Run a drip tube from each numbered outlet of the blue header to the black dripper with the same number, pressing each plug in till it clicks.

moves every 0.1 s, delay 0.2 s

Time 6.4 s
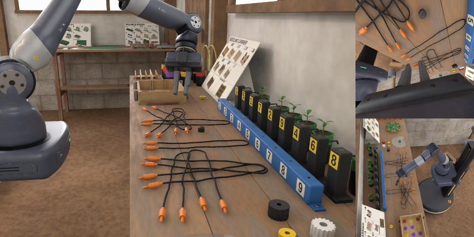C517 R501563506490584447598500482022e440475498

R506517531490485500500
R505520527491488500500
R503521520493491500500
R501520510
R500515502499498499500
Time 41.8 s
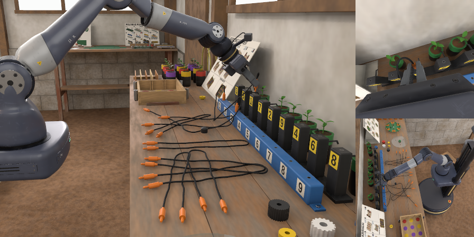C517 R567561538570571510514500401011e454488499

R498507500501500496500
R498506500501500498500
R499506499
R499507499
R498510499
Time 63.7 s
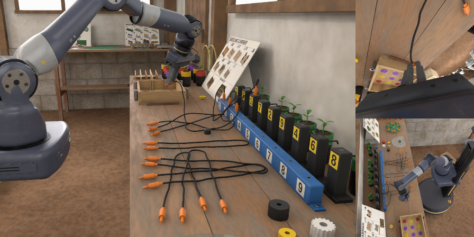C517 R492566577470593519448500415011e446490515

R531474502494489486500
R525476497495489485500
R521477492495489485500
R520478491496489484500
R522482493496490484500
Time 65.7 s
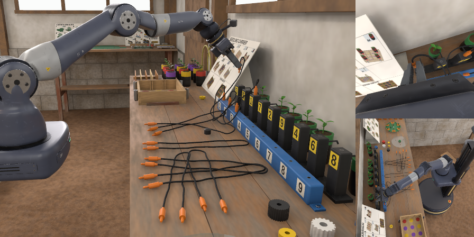C517 R559553581567573509514500401011e453508522

R499508498
R499503498500500500500
R499500498
hold
hold
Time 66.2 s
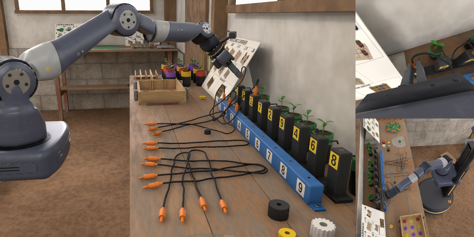C517 R560562580570571510514500401011e454508522

hold
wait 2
R499501499
R499504498
R499506498
R499505499
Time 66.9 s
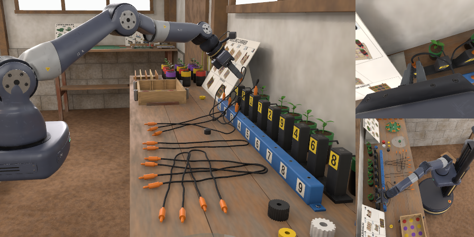C517 R560562580570571510514500401011e454508522

R499506499
R498507498
R498510498500500500500
R498513498
R498515498
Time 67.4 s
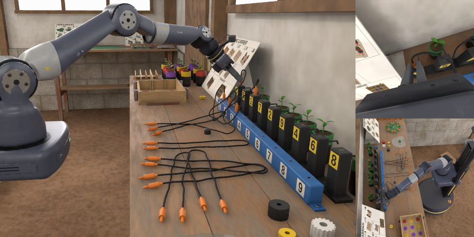C517 R560565580571570510514500401011e454508522

R498517498
R499508498
R499498499
R500497499
R500496499
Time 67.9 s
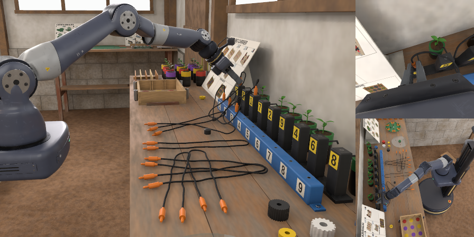C517 R560567580571570510514500401011e454508522

hold
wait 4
R499499499500500500500
hold
hold
hold
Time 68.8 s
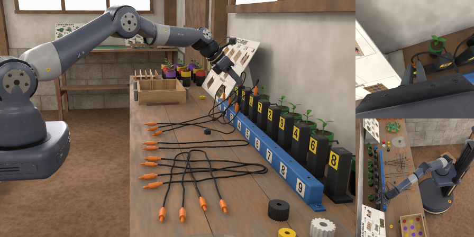C517 R560567580569571510514500401011e454509522

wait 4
R499499499500500500510
hold
hold
hold
R497497498
R490488497501500499500
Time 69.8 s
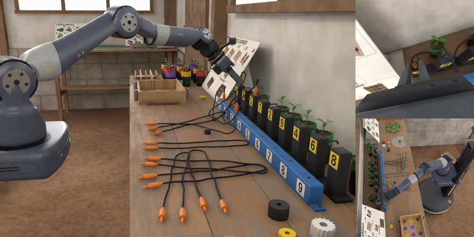C517 R560567580569571510514500401021e454509522

R481479495
R473477487499500503500
R470482478498500509500
R471492468498500514500
R473500460498500517500
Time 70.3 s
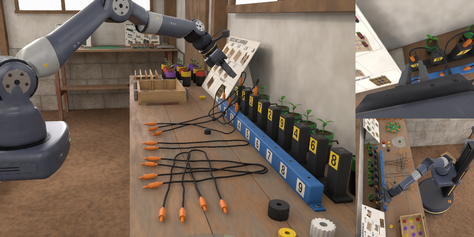C517 R551559576567573509514500401021e449498519

R473502457498500518500
R473503457498500519500
R473503458497500519500
R473503458497500519500
R474503458497501519500
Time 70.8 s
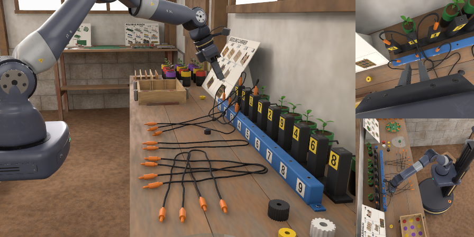C517 R537560555542591506514500401021e444484508

R474505457498501519500
R473506457498500519500
R473507458497500519500
R474508458497500519500
R474510458498500519500
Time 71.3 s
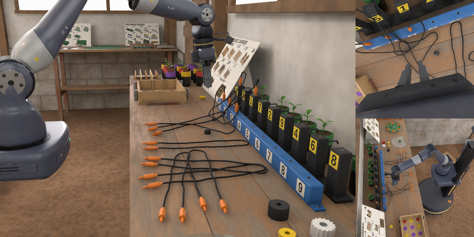C517 R523562533510600502513500401021e445479498

R474512458498500519500
R474514458497500518500
R474515458497500518500
R474516458498500518500
R474519458498500518500
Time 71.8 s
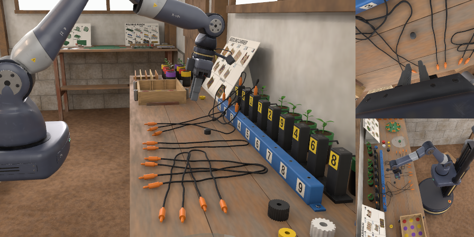C517 R509569510476597497513500401021e449479490

R474520459497500518500
R475520460497500518500
R475520460497500518500
R478517464498500516500
R482514471498500513500
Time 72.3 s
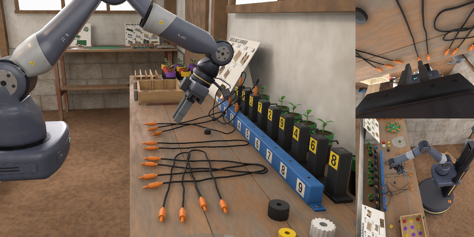C517 R496580488445583493513500401021e457486482

R487510480499500509500
R492506488499499505500
R496502495
R498500498
hold
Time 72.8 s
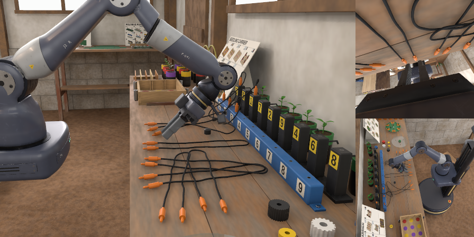C517 R489586476431571490514500401021e463493476

hold
hold
R492502499
R485506498500501500500
R481509497
R481512497
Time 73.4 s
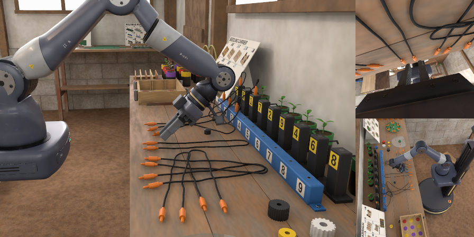C517 R487587476431571490514500401021e462492476

R487511498
R494510498
R498508499
R499507500
R500505500500500500500
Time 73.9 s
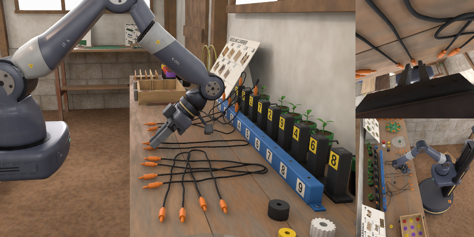C517 R480593475431571491513500401021e462491475

hold
R499501499
R499500499500500500479
hold
hold
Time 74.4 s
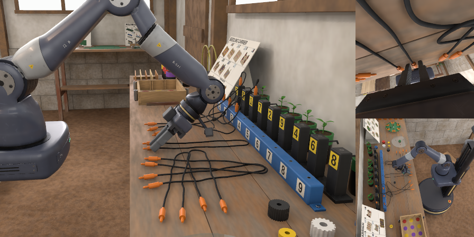C517 R480595475430571491513500401021e463493476

hold
hold
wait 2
R499485500501500495500
R501470501501500490500
R509467505502500486500
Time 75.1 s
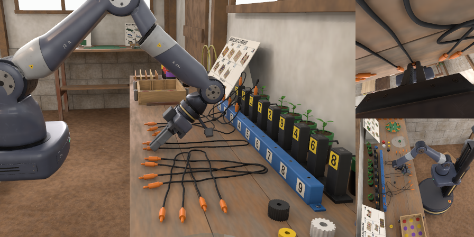C517 R480595475431571491513500401010e463493475

R518473511502500483500
R525482515502500482500
R529489518503500482500
R531492519503500481500
R531492518503500481500
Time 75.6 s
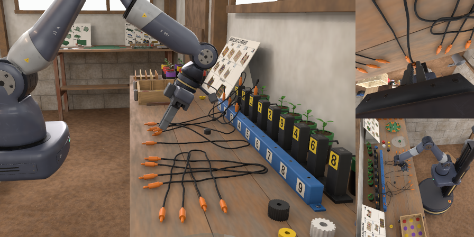C517 R489581480454589494513500401010e450478476

R531492518503500481500
R531492519503500481500
R531492519502500481500
R531492518502500481500
R531492518503499481500
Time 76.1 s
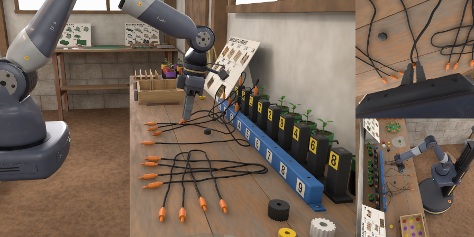C517 R507577491488599499513500401010e444473479

R531492518503499480500
R532492519503500480500
R532492519503500481500
R531492518502500481500
R531492518502500481500
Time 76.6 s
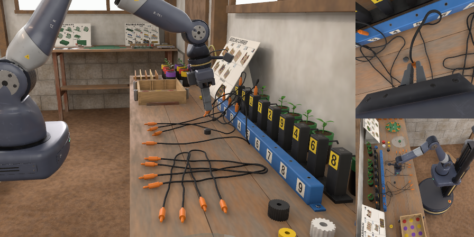C517 R524573501523597504513500401010e441471482

R531492518503500481500
R532494517503500481500
R532501515502500481500
R532509512502500482500
R526515508502500486500
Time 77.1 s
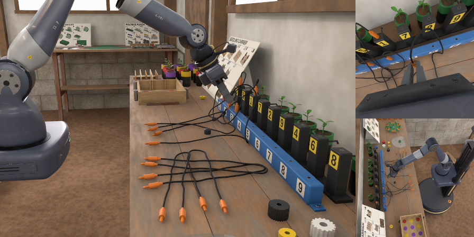C517 R542569511555583508513500401010e442473486

R518516503502500491500
R510512501501500494500
R504507499
R501503499
hold
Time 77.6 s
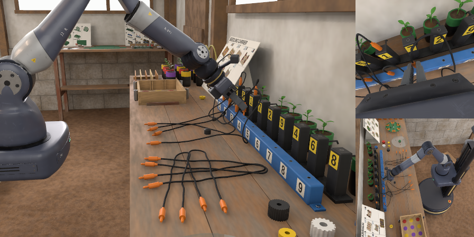C517 R553576515570571510514500401010e449480489

R499499499
hold
hold
hold
hold
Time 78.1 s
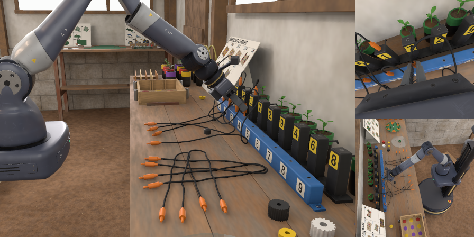C517 R553576515570571510513500401010e450481490

hold
hold
hold
R499501499
R499503499
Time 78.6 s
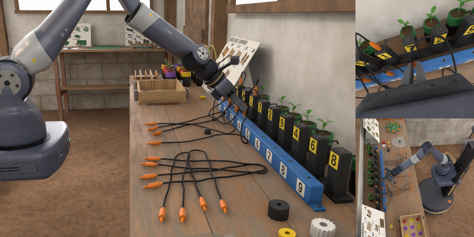C517 R553576515570571510513500401010e450481490

R499505498
R499505499
R499506499
R499508499
R498510499
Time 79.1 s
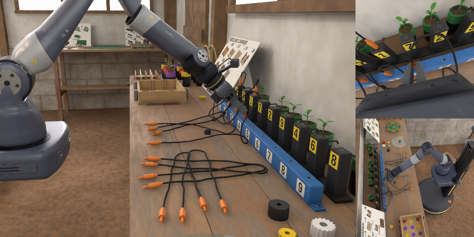C517 R553579515570571510513500401010e451482490

R498513499500500500500
R497515499
R497517499
R498506499
R499498499
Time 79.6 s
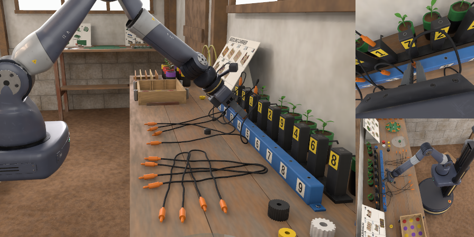C517 R553582515572569510514501401011e453483490

R499497499
hold
hold
hold
hold
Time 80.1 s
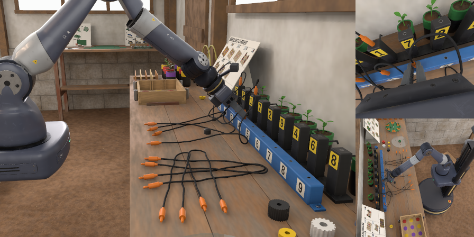C517 R553582515570570510514500401010e452483490

hold
hold
hold
hold
hold
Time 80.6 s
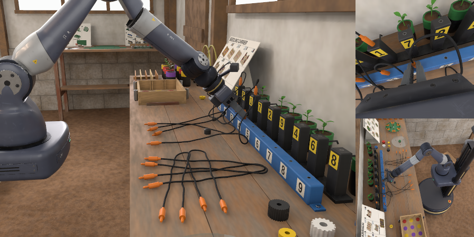C517 R553582515570571510514500401010e452483490

hold
R499499499
hold
hold
hold
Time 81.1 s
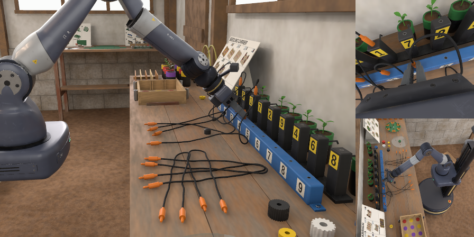C517 R553582515570570510514500401010e452483490

hold
R499499499500500500511
hold
hold
hold
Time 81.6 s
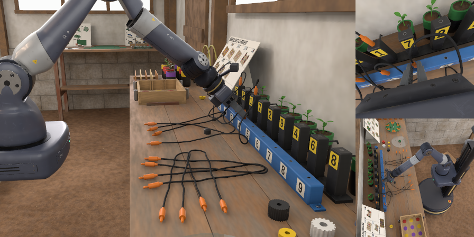C517 R553582515570570510514500401018e452483490

R494494499
R486484497
R478477497500500502500
R471476499499500506500
R469480502498500511500
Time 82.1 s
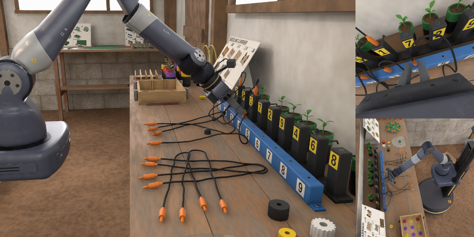C517 R549577514570570510514500401021e450480489

R472487505498500516500
R474491508498500518500
R475492508498499519500
R475493508498500519500
R475493508497500519500
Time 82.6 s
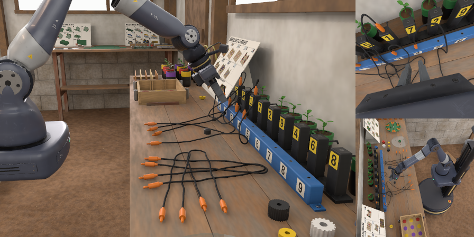C517 R534569516551586507513500401021e439471488

R475493507497500518500
R476494506498500518500
R475496507498500518500
R476499507497500518500
R476501507497500518500
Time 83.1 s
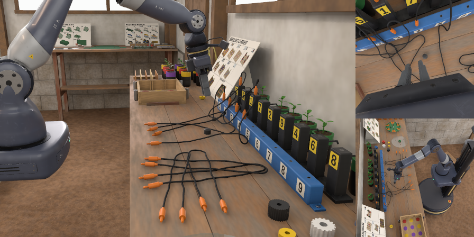C517 R521566521519598503514500401021e439472490

R476503506498500519500
R476505506498500518500
R476507507498500518500
R475510507498500518500
R476514506497500518500
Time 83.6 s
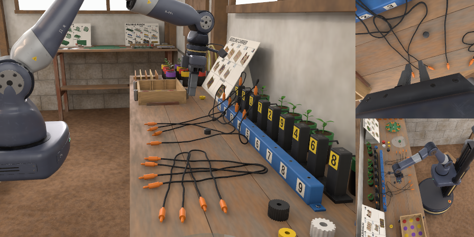C517 R508568525486599498514500401021e444477494

R476516507497500518500
R476519507498500518500
R476520507498500518500
R476520506498500518500
R478518506498500517500
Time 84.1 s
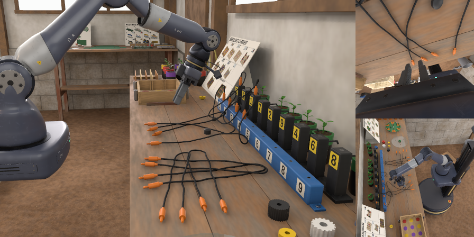C517 R495576529454588493514500401021e453487500

R480516505498500515500
R485512504499500511500
R490508502499500507500
R494504501499500504500
hold
